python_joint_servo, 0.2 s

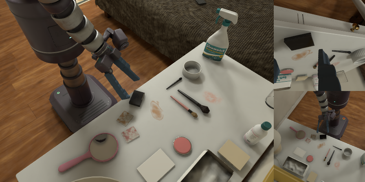R joints 6 19 9 36 -33 -16 -23, 534 101 79, 55 38 -74, -50 86 7, 92. Torso joints 264. Camera 947 -254 745, -44 39 -81, 66 75 0
arm.servo_j([0.100, 0.326, 0.162, 0.620, -0.581, -0.286, -0.407])
arm.gripper.move(0.092)
torso.move(0.264)

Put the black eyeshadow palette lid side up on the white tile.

arm.servo_j([0.069, 0.346, 0.160, 0.606, -0.568, -0.295, -0.400])
